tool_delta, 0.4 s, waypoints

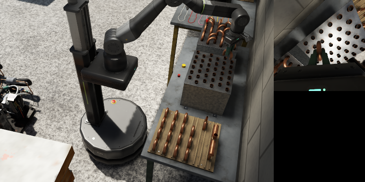R 534 946 1187, -1 100 0, -79 -1 -61, 14. Base. Camera 1254, 0 73 68, 100 0 0

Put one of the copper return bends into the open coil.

R479434540500501495486 B500500500
